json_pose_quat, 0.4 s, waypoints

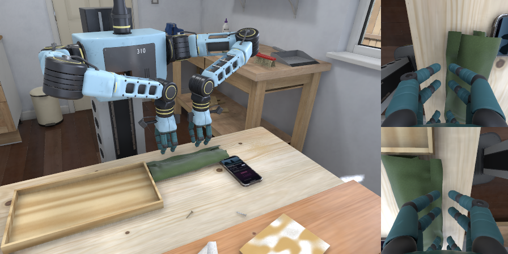R 311 25 48, 0 0 -100, -98 17 0, 13, tips 19 -15 131, 19 15 131, -19 15 131, -19 -15 131. L 337 156 47, 0 0 -100, 99 -17 0, 13, tips 18 15 131, 19 -15 131, -19 -15 131, -19 15 131. Base. Camera 1027 -364 561, -73 50 -47, 56 83 1
{"right": {"position": [0.311, 0.025, 0.048], "rotation": [0.001, -0.643, 0.766, 0.002], "gripper": 0.013, "thumb": [0.019, -0.015, 0.131], "index": [0.019, 0.015, 0.131], "middle": [-0.019, 0.015, 0.131], "ring": [-0.019, -0.015, 0.131]}, "left": {"position": [0.337, 0.156, 0.047], "rotation": [0.000, -0.765, -0.644, 0.000], "gripper": 0.013, "thumb": [0.018, 0.015, 0.131], "index": [0.019, -0.015, 0.131], "middle": [-0.019, -0.015, 0.131], "ring": [-0.019, 0.015, 0.131]}, "base": [0.000, 0.000, 0.000]}

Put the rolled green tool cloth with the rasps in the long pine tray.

{"right": {"position": [0.350, 0.023, 0.077], "rotation": [0.000, -0.643, 0.766, -0.001], "gripper": 0.015, "thumb": [0.019, -0.016, 0.131], "index": [0.019, 0.014, 0.131], "ring": [-0.019, -0.014, 0.131]}, "left": {"position": [0.373, 0.146, 0.077], "rotation": [0.001, -0.768, -0.640, -0.001], "gripper": 0.014, "ring": [-0.019, 0.014, 0.131]}}
